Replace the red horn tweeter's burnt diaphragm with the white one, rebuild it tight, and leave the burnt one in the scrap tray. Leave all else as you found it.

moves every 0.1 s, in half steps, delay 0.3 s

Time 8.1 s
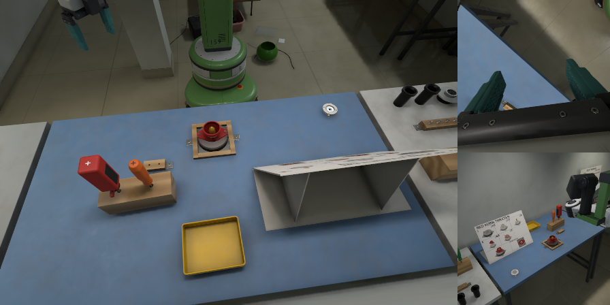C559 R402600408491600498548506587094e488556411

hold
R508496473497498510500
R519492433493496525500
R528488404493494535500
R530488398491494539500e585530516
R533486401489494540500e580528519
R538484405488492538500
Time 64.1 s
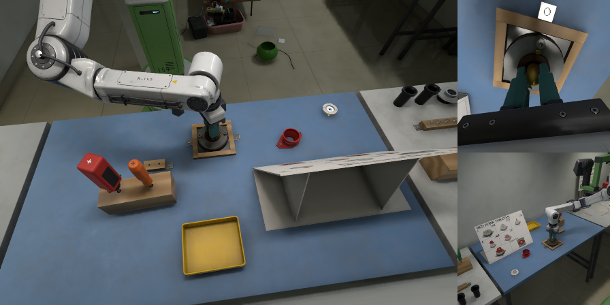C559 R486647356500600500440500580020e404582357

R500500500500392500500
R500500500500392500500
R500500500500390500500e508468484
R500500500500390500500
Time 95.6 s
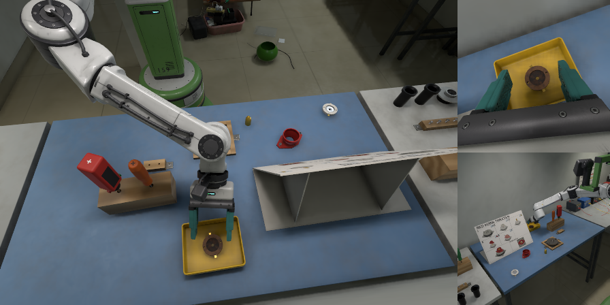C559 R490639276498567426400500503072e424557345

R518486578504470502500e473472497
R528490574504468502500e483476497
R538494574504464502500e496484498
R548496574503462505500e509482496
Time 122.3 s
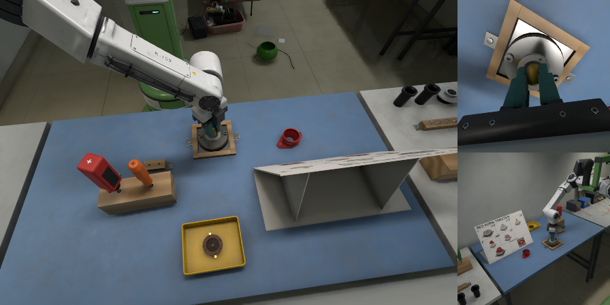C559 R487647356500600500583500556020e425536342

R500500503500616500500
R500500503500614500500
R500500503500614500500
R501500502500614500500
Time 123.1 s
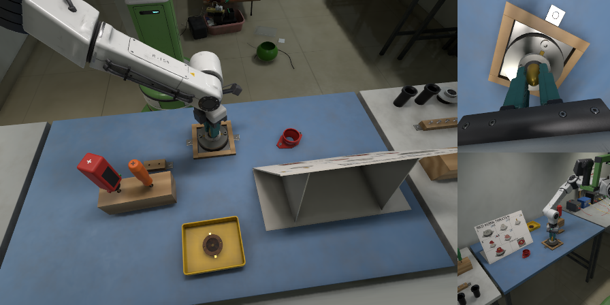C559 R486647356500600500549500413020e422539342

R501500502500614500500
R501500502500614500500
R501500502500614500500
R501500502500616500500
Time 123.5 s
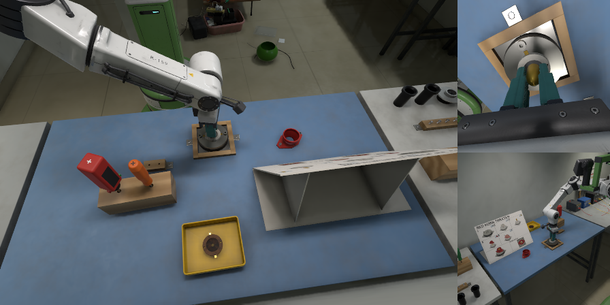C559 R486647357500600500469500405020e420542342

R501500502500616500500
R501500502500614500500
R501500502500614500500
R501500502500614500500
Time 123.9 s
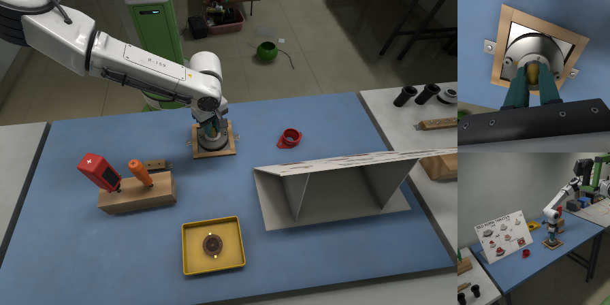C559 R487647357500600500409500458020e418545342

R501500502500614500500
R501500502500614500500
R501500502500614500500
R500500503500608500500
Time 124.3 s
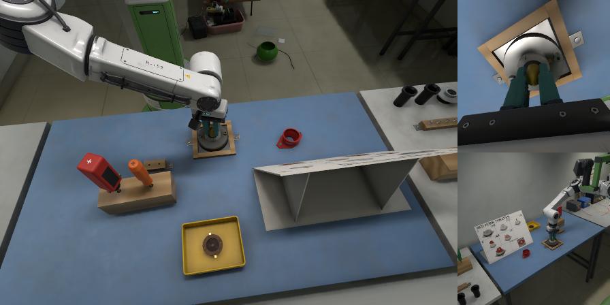C559 R487647357500600500407500538020e415550343

R500500503500570500500
hold
hold
hold
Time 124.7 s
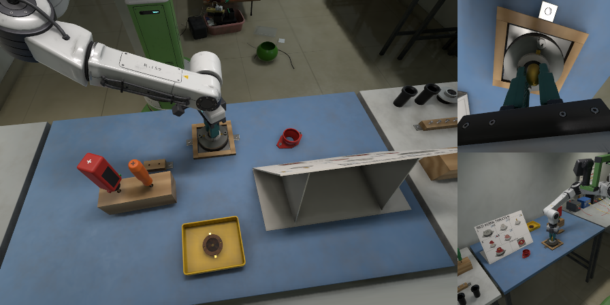C559 R487647357500600500460500592020e413554344

R500500503500500500510
R500500503500500500508
hold
hold
hold
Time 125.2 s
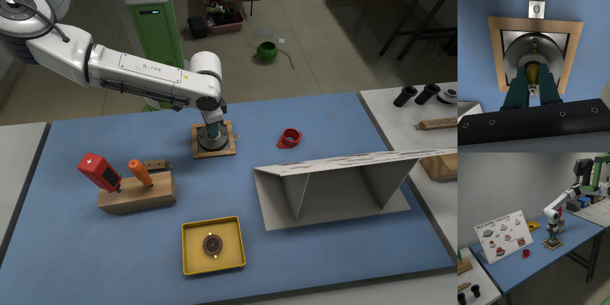C559 R487647356500600500464500593020e413554344

hold
R500498500500476500500
R500498500500432500500
R500498500500400500500
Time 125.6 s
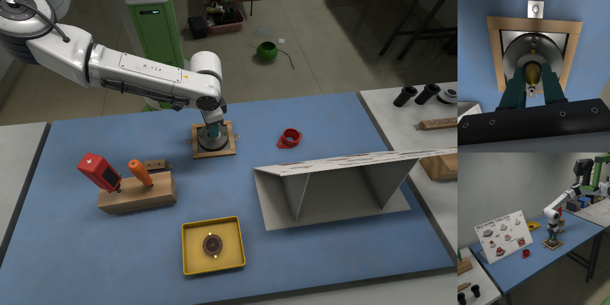C559 R487648357500600500464500593028e413554344

R499500498500390500500
R499500498500388500500
R500498500500386500500
R501498502500386500500
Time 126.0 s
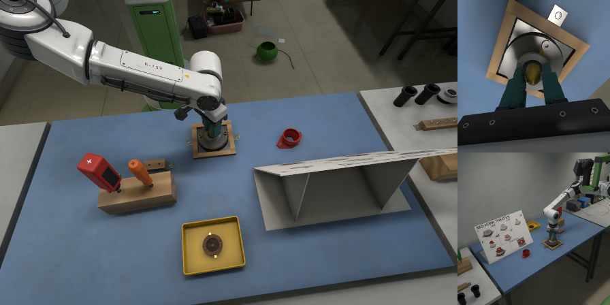C559 R487647357500600500417500555028e415550343

R501500502500386500500
R499500498500388500500
R500500500500388500500
R500498500500388500500
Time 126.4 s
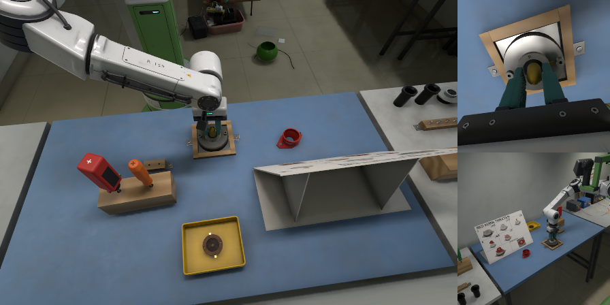C559 R487647357500600500401500486028e417547343

R500498500500386500500
R500498500500386500500
R500500500500386500500
R500500500500388500500
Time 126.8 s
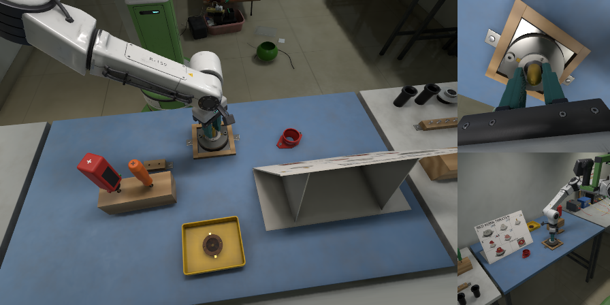C559 R487647357500600500451500413028e420542342

R500500500500388500500
R500498500500386500500
R498498501501386502500
R498500501501388502500
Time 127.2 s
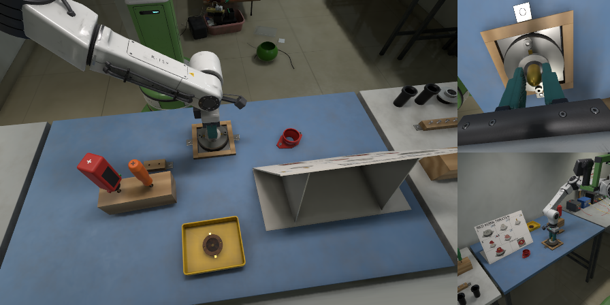C559 R487648357500600500531499405028e422540342

R500500500500388500500
R501500502502386499500
R501498502500386500500
R500498500500388500500
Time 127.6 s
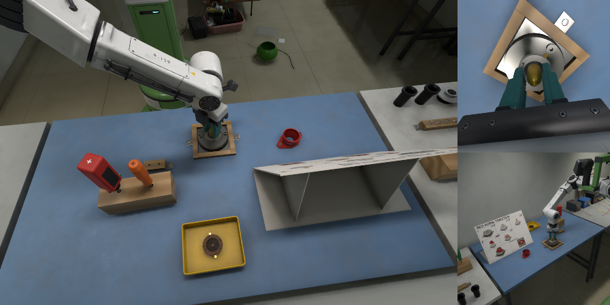C559 R487648357500600500591500458028e424538342

R500498500500388500500
R500500500500386500500
R500500500500386500500
R498500501500388500500
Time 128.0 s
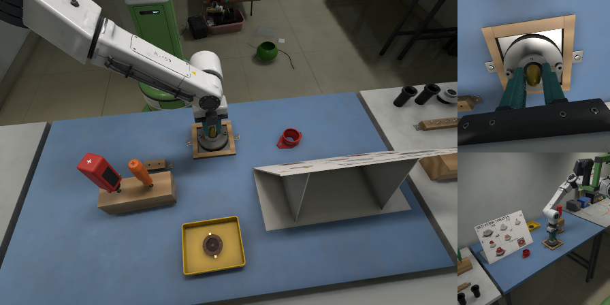C559 R487647357500600500593500538028e425536342

R500500500500388500500
R500500500500412500500
R500498500500454500500
hold
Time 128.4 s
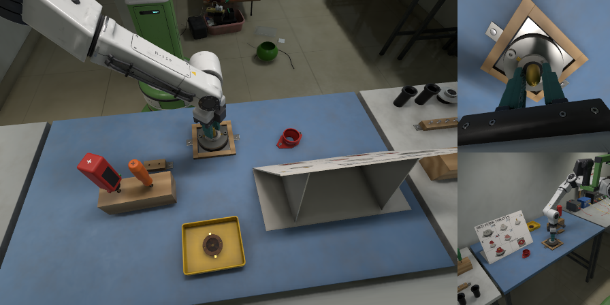C559 R487648357500600500535500594028e426535342

hold
hold
R500500500500500500472
hold
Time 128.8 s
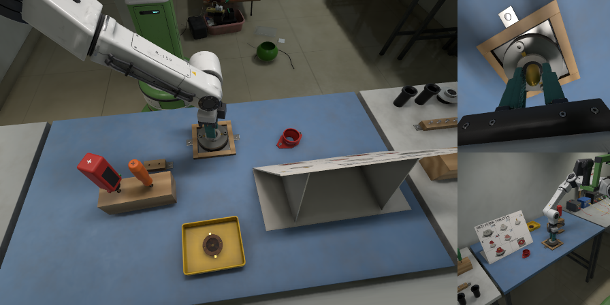C559 R487647357500600500516500599028e426534342

hold
hold
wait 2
R501500502500526500500
R501500502500568500500
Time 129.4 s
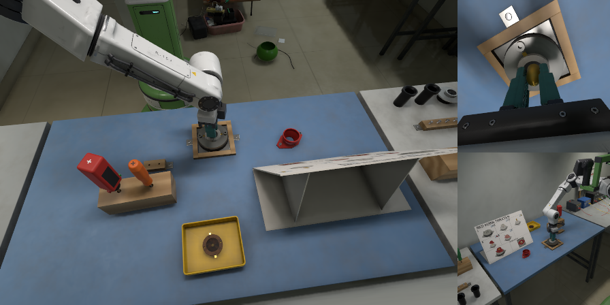C559 R487647357500600500516500599020e426534342

R501500502500600500500e480524499
R501500502500612500500
R500500503500616500500e481526501
R501500502500616500500
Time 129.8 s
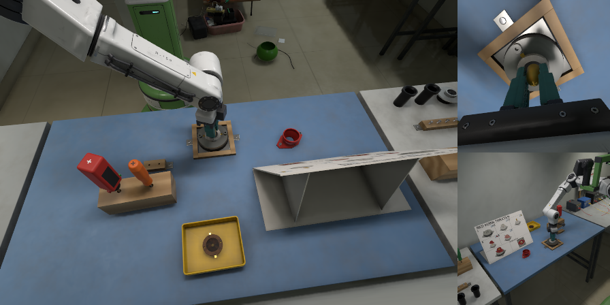C559 R487648357500600500545500589020e424536342

R501500502500614500500
R501500502500614500500
R501500502500614500500
R501500502500614500500
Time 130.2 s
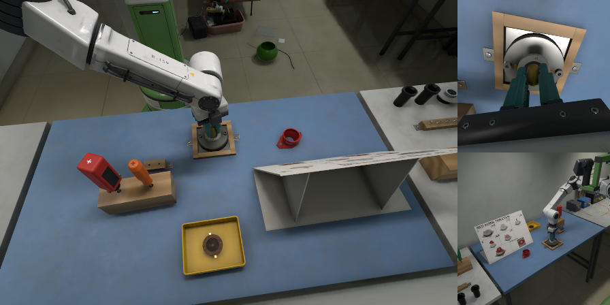C559 R487648357500600500593500537020e422540342

R501500502500614500500
R501500502500616500500
R501500502500616500500
R501500502500614500500
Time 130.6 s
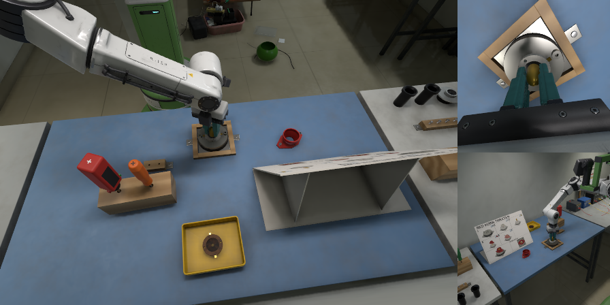C559 R487648357500600500590500457020e420543342

R501500502500614500500
R501500502500614500500
R501500502500614500500
R501500502500616500500
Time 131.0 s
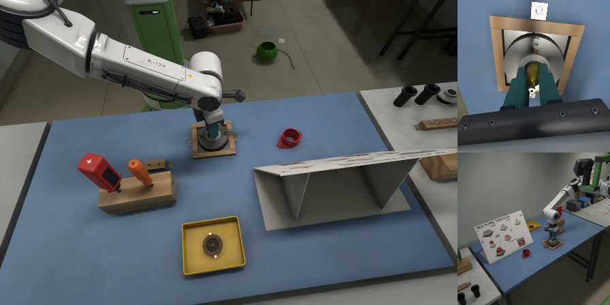C559 R487648357500600500520500402020e417547343

R501500502500616500500
R501500502500614500500
R501500502500614500500
R501500502500614500500
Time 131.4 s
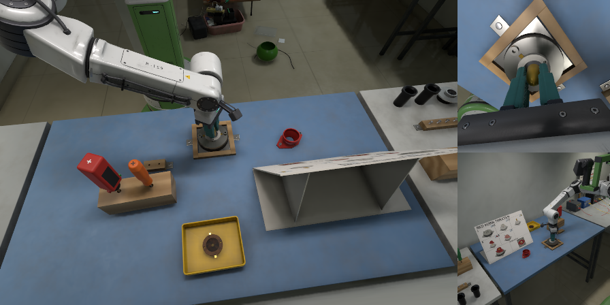C559 R487648357500600500441500419020e414551344

R501500502498614501500
R501500502498616501500
R501500502500616500500
R501500502500614500500
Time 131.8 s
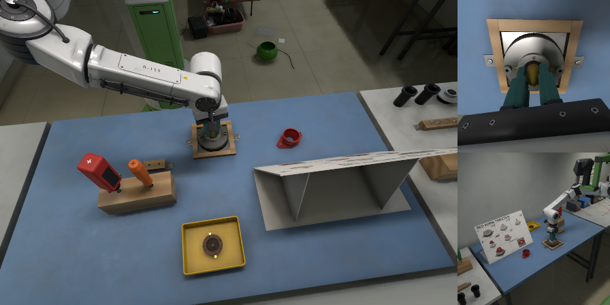C559 R487648356500600500403500477020e412555345

R501500502500614500500
R501500502500614500500
R501500502500590500500
R501500502502548499500
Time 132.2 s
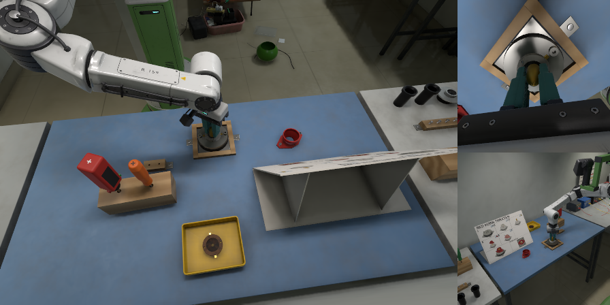C559 R487648356500600500423500564020e409563347

hold
hold
R501500502500500500510
R501500502500500500508
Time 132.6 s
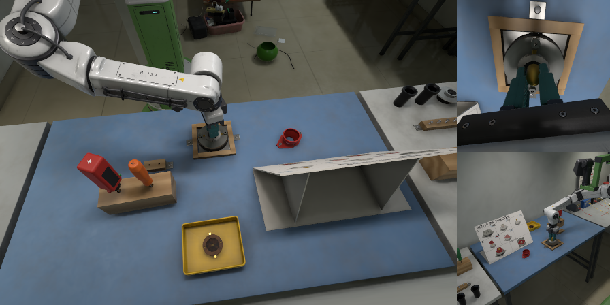C559 R487648356499600500464500593020e408566349

hold
hold
hold
hold
R498498501500492500500
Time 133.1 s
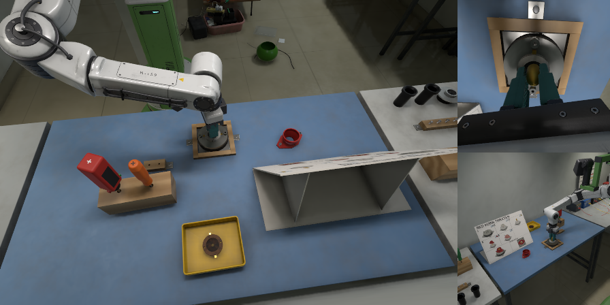C559 R487648356499600500465500594021e408566349

R498498501500456500500
R500500500500414500500
R499500498500392500500
R500498500502388499500
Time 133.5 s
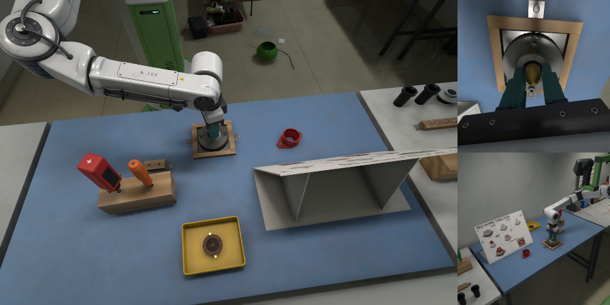C559 R487648357500600500453500588028e408565348

R500498500502388499500
R500500500500388500500
R500500500500388500500
R500498500500388500500
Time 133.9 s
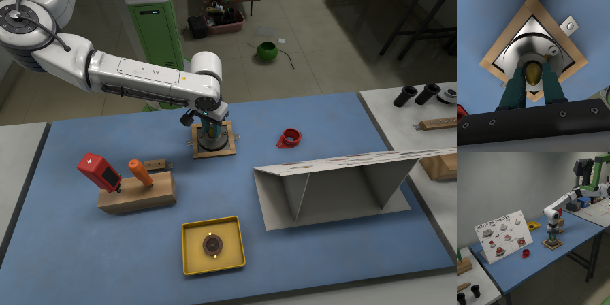C559 R487648357500600500404500528028e411558346

R500498500500390500500
R500500500500388500500
R500500500502388499500
R498500501502388499500
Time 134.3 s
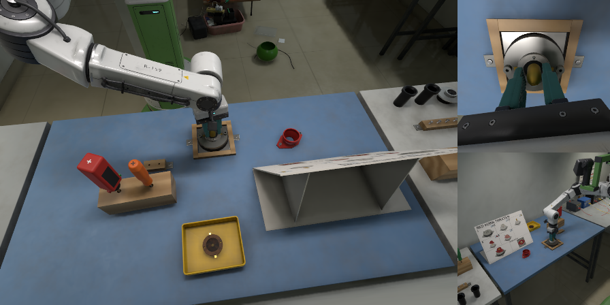C559 R487648357500600500413500450028e414552344

R500498500500388500500
R500498500500388500500
R500498500500388500500
R498500501500388500500
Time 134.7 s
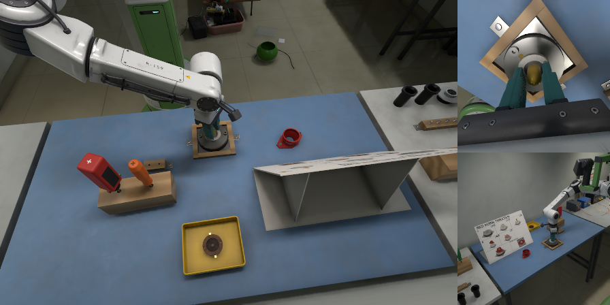C559 R487648357500600500477500403028e416548343

R501500502502388499500
R500500500500390500500
R500498500500390500500
R501498502500388500500
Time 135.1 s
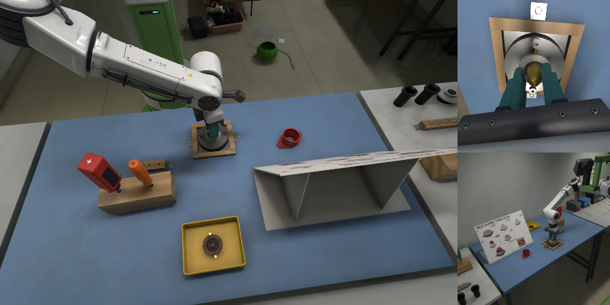C559 R487648357500600500547500412028e418545342

R500500500500388500500
R500500500500388500500
R500498500500388500500
R500498500500388500500
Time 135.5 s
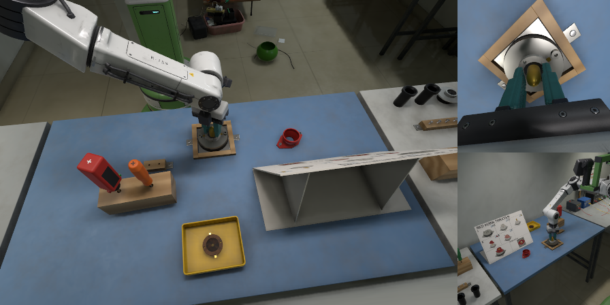C559 R487648357500600500598500483028e421541342

R498500501501388502500
R500500500500388500500
R500500500500388500500
R498500501500396500500
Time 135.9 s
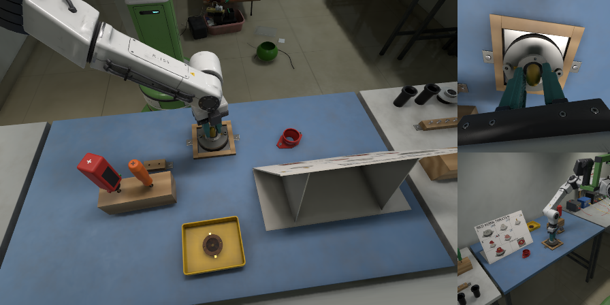C559 R487648357500600500586500551028e423539342

R500498500500434500500
R500498500500474500500
hold
hold
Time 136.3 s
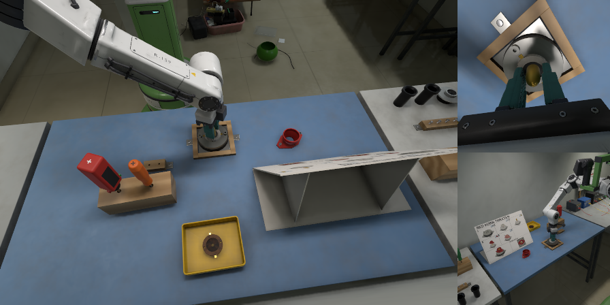C559 R487648357500600500527500596028e424537342

R500500500500500500472
hold
hold
hold
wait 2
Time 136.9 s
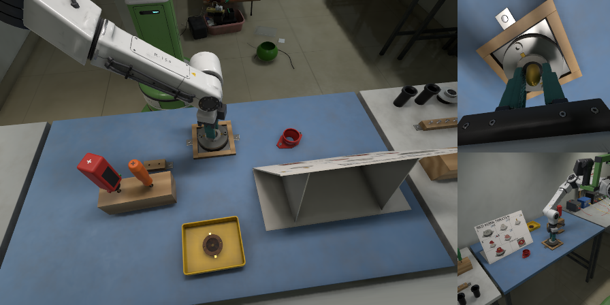C559 R487648357500600500522500598024e425537342

R501498502500508500500
R501498502500544500500
R501498502500582500500
R501498502500602500500
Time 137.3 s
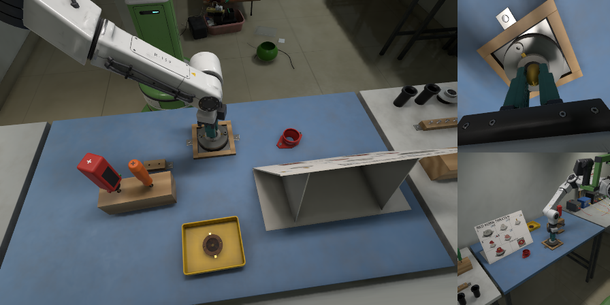C559 R487648357500600500522500598020e425537342

R501498502500606500500e486516500
R501498502500608500500
R501498502500608500500
R501498502500608500500
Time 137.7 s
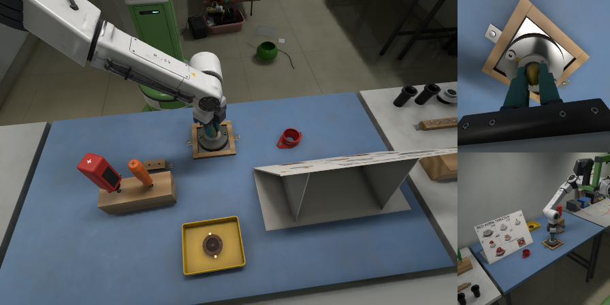C559 R487648357500600500572500569020e423539342

R501498502500608500500
R501498502500608500500
R501498502500606500500
R501498502500606500500
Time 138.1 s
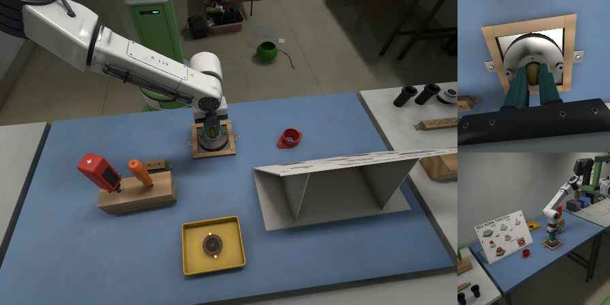C559 R487648357500600500600500509020e421541342

R501498502500608500500
R501498502500608500500
R501498502500608500500
R501498502500608500500
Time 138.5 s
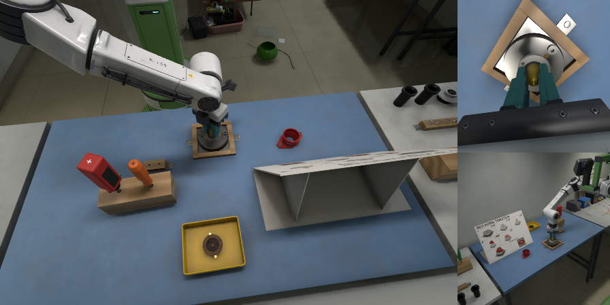C559 R487648357500600500572500430020e419544342

R500498503500608500500
R498498501500606500500
R498498501500608500500
R501498502500608500500
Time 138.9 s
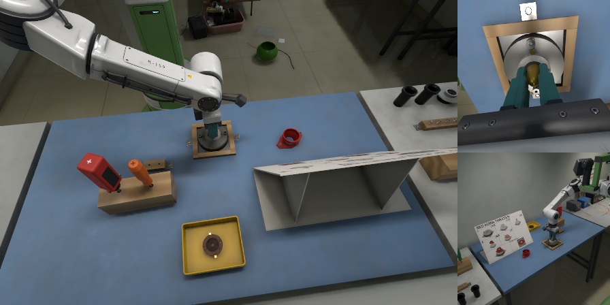C559 R487648357500600500512500401020e417547343

R501500502500608500500
R501500502500608500500
R500500503500608500500
R500500503500608500500
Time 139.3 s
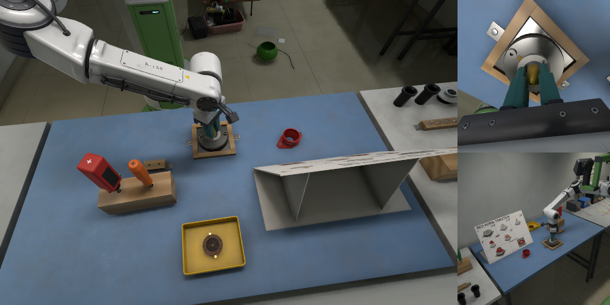C559 R487648356500600500432500427020e414552344

R501500502500608500500
R501500502500608500500
R500500500499602498500
R500498500499564498500
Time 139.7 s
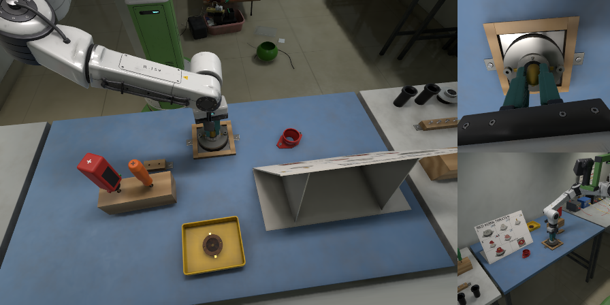C559 R486648357500600500400500494021e412557345

R500496500500528500500
R500494500
hold
hold
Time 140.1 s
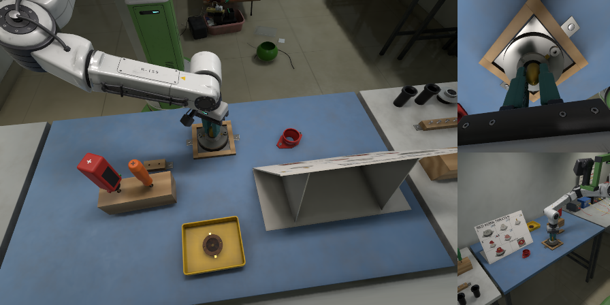C559 R487648357500600500412500548020e410560346

R500494500500500500514
hold
hold
hold
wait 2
